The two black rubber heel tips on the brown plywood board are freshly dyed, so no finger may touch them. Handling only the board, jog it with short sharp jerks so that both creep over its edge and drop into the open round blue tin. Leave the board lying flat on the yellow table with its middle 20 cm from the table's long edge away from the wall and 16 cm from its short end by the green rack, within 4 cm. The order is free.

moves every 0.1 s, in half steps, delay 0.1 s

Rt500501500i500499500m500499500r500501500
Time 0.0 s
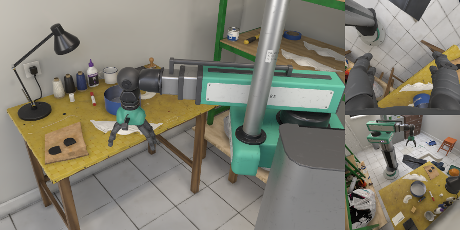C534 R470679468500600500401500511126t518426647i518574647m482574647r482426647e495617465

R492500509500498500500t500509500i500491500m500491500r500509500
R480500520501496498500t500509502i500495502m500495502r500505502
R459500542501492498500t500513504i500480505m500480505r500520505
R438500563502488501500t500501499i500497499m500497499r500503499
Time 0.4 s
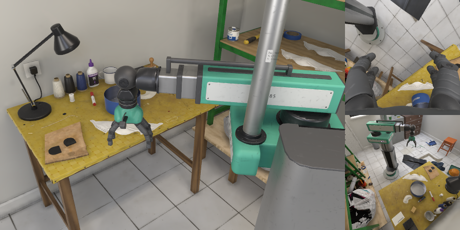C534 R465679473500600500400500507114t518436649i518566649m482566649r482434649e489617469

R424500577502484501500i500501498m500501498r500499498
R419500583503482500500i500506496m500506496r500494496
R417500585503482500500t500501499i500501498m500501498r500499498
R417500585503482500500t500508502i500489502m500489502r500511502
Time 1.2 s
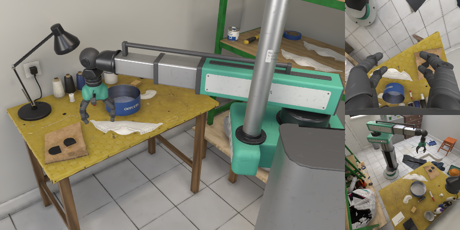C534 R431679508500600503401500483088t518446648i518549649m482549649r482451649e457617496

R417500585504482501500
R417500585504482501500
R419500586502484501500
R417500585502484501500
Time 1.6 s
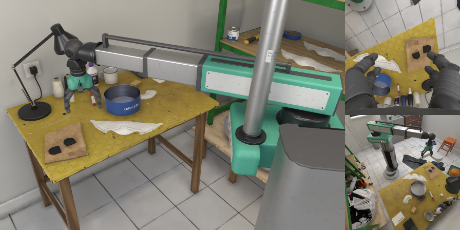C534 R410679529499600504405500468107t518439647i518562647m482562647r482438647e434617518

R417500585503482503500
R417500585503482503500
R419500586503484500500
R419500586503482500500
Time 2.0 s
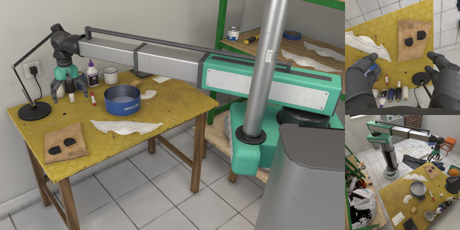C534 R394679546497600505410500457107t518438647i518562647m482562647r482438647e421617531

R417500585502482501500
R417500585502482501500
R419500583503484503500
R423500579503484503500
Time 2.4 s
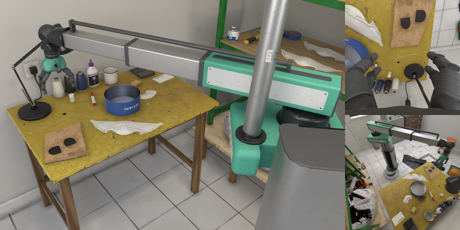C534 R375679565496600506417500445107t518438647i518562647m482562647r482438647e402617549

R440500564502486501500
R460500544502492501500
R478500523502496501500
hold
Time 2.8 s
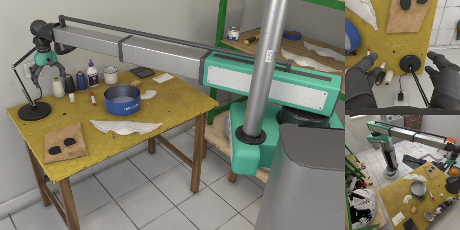C534 R363679578495600507422500437107t518438647i518562647m482562647r482438647e388617563

hold
hold
R498502499
R500510500e500510500
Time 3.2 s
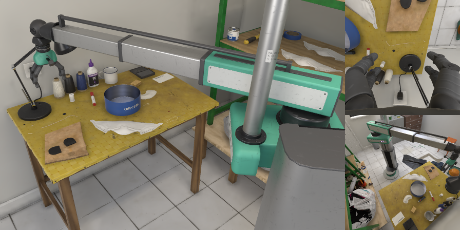C534 R363679578495600507422500437107t518438647i518562647m482562647r482438647e388617562

R500520500e500520500
R500530500e500530500
R500540500e499538502
R500548500e499542502
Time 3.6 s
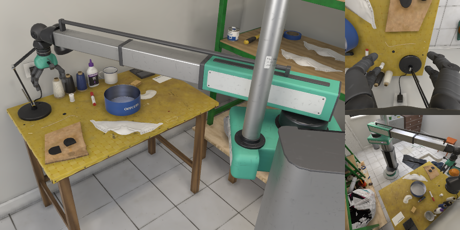C534 R363685578495600507422500437107t518438647i518562647m482562647r482438647e388624562

R500554500e497544503
R500556500e497542503
R500556500e499542502
R500558500e499542502
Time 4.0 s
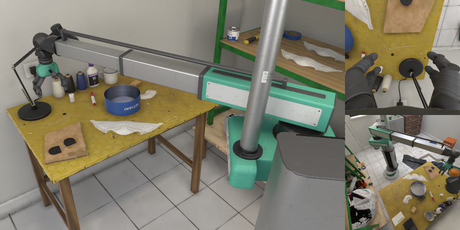C534 R363694578495600507422500437107t518438647i518562647m482562647r482438647e388631563

R500556500e499542502
R500556500e499542502
R500556500e499542502
R500556500e500542500
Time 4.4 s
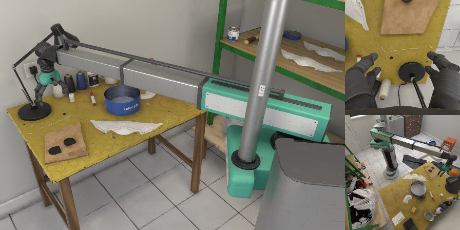C534 R363704578495600507422500437107t518438647i518562647m482562647r482438647e388641563

R500554500e499542502
R500558500e499542502
R500556500e499542502
R500554500e499542502
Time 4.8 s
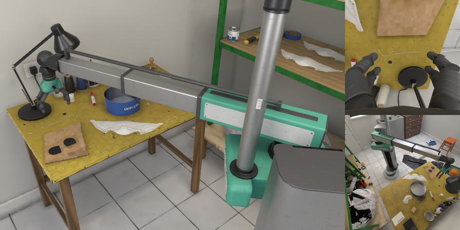C534 R363715578495600507422500437107t518438647i518562647m482562647r482438647e388654563

R500556500e499542502
R500556500e499542502
R500556500e499542502
R500556500e499542502
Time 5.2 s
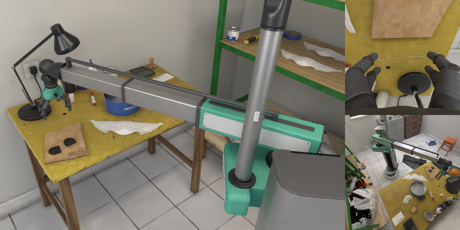C534 R363724578495600507422500437107t518438647i518562647m482562647r482438647e388661563

R498554499e499542502
R498554499e500542500
R500546500e500542500
R500536500e503536500
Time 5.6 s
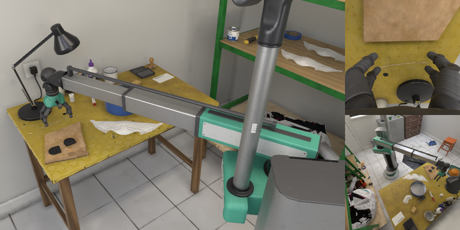C534 R363735578495600507422500437107t518438647i518562647m482562647r482438647e388674563

R500522500e500522500
R500508500
hold
hold
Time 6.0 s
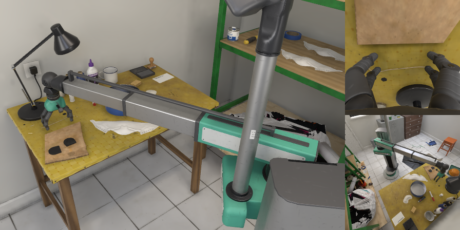C534 R363738578495600507422500437107t518438647i518562647m482562647r482438647e388677562

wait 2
R500502500
hold
R500504500
R500504500
R500506500
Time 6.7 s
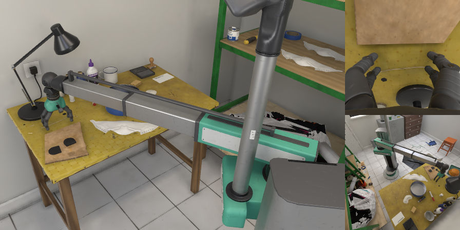C534 R363738578495600507422500437107t518438647i518562647m482562647r482438647e388677562

R500506500
R500506500
R500508500
R500508500
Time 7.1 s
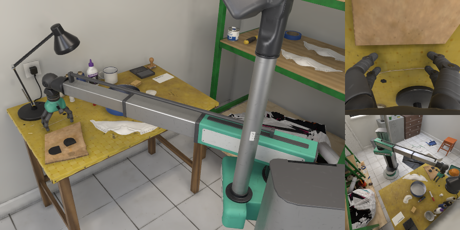C534 R363740578495600507422500437107t518438647i518562647m482562647r482438647e388678562

R500508500
R500500500
hold
hold
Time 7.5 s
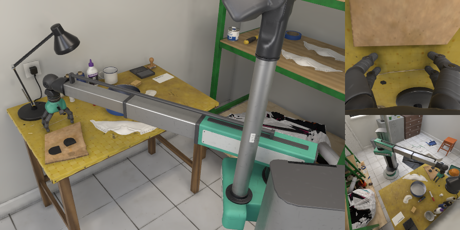C534 R363741578494600507422500437108t518438647i518562646m482562647r482438647e388679563

hold
hold
R502500494
R506500490
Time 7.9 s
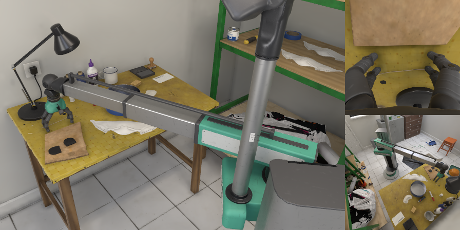C534 R363741578494600507422500437108t518438647i518562647m482562647r482438647e388679563

R516500482500502500500
R528500474500506500500
R540500468500510500500
R547500466500516500500
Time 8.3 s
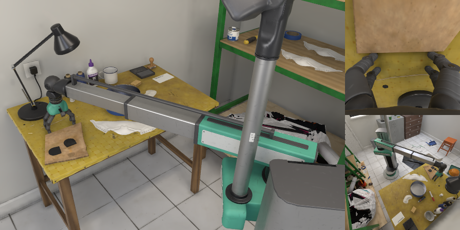C534 R367741573494600507420500440108t518438647i518562646m482562647r482438647e392679559

R551500465500518500500
R551500462501520498500
R549500461501520498500
R548500459500520500500
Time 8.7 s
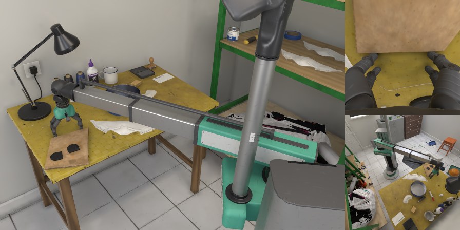C534 R380741564496600508411500454108t518438647i518563646m482562647r482438647e405679548

R548500456498520499500
R545500454498518499500t500499499
R539500454500518500500i500499500
R536500457500516500500
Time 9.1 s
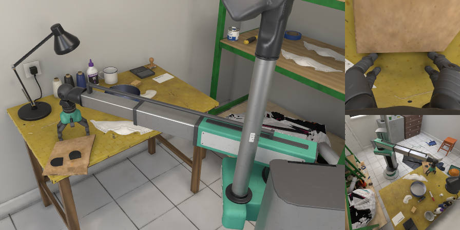C534 R389741555497600508406500466109t518438647i518563646m482562647r482438647e412679541

R527500468500512500500
R517500480500508500500t500501501
R508500491
hold
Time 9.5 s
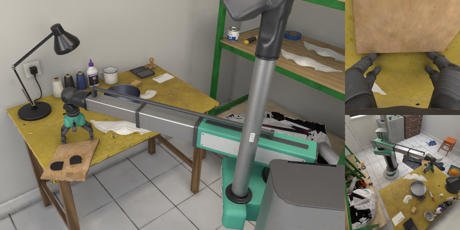C534 R394741549497600509404500474108t518438646i518562646m482562647r482438647e418679534

hold
R499498502509500502500t500504500i500495500m500496500r500504500
R499494502520502504500t500511500i500487500m500488500r500512500
R497486503535502509500
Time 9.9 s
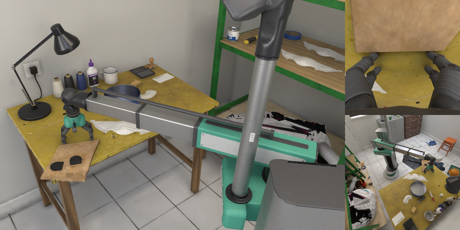C534 R394740550496599513403500474103t518440647i518560646m482560647r482440647e419679533

R499472504549500513500t500508500i500488500m500488500r500512500
R504460498552498516500t500505500i500488500m500488500r500512500
R506452490548496520500t500504500i500488500m500488500r500512500
R516454475536492525500t500505500i500488500m500488500r500512500
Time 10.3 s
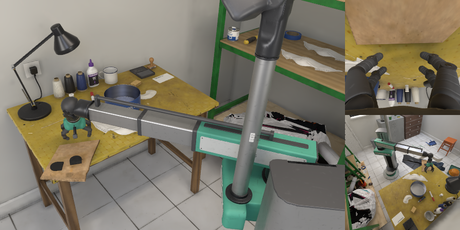C534 R394732550484585550404498473075t518452647i518542646m482543647r482457647e427679512

R527460460524488531500t500507500i500488500m500488500r500512500
R533462452516486534500t500509500i500494500m500490500r500511500
R536462449507482538500t500509500i500495500m500495500r500505500
R537462445502480541500t500511500i500496500m500496500r500504500
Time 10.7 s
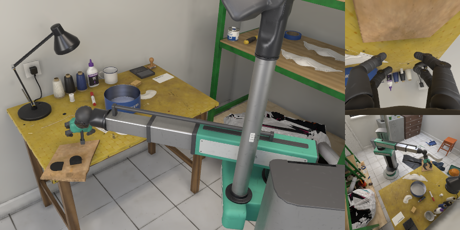C534 R399724542462572558409481463057t518459647i518533646m482532647r482468647e443679501

R538458443498478543500t500505499i500492499m500492498r500508498
R539456442491474545500t500515496i500475493m500475493r500525493
R541452443485472545500t500502500i500499500m500499500r500501500
R534454448482472540500t500512498i500489497m500490498r500510498
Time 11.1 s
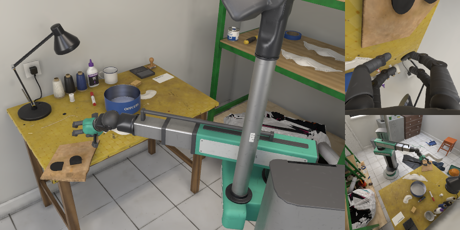C534 R407714528431556545428451450031t518472645i518518644m482518644r482482644e470679494

R530458455480472536500t500497501i500513503m500513503r500487503
R527460460478474532500t500498501i500509502
R525464464477476527500
R523466464475476523500r500495501
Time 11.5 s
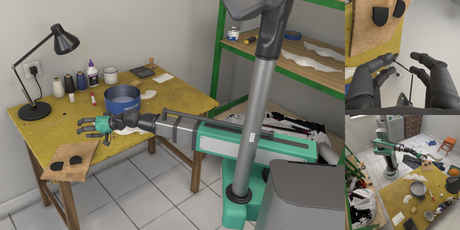C534 R414703517410539519457425449041t518471646i518528646m482527646r482473646e493679496

R521464466476476522500
R522462461472472521500
R524458460466470521500
R525452455462466520500
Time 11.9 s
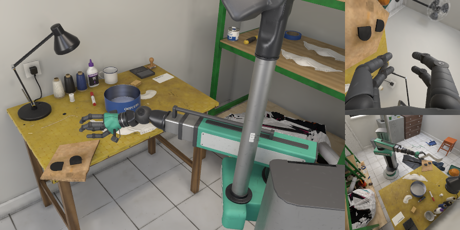C534 R419695508404525493479410461042t518471647i518529647m482529646r482471647e501679502

R527450452459462518500
R528448455457460516500
R526450457457460511500
R521460466465466507500
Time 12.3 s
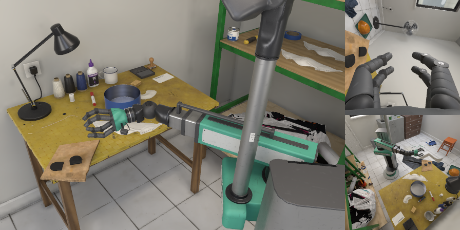C534 R425685498407509464496401484042t518471647i518529647m482529646r482471647e504679508

R514472475476476503500
R506484487486486501500
R501494496494494500500
R500498500
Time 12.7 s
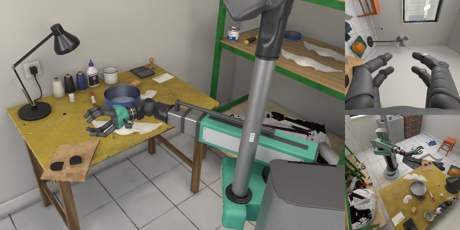C534 R428680493414500449499400500042t518471647i518529647m482529646r482471647e502679512

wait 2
R500504500
R500510500e500510500
R500518500e500520500
R500528500e500530500
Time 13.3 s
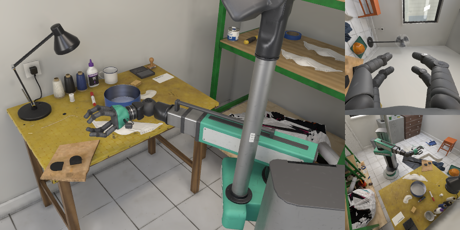C534 R428681493414500449500400500042t518471647i518529647m482529646r482471647e502681512

R500536500e500536500
R500546500e500540500
R500552500e499544502
R500556500e499542502
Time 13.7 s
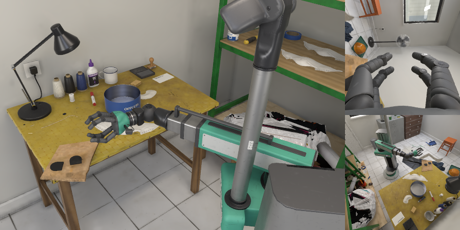C534 R428690493414501449499400500042t518471647i518529647m482529646r482471647e502690512

R500554500e499542502
R500548500e499542502
R500548500e499542502
R500548500e499542502
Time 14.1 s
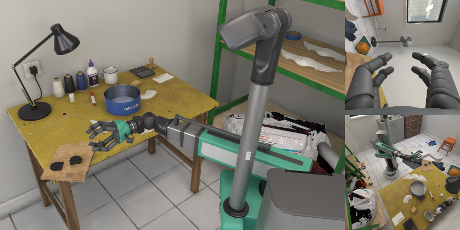C534 R428699493414502449498400499042t518471647i518529647m482529646r482471647e502698512

R500548500e499542502
R500548500e499542502
R500548500e499542502
R500548500e499542502
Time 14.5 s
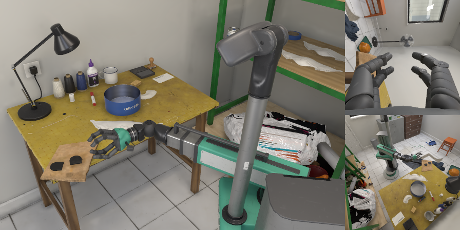C534 R428709493414502449498400499042t518471647i518529647m482529646r482471647e502708512

R500546500e499542502
R500550500e499542502
R500550500e499542502
R500550500e499542502
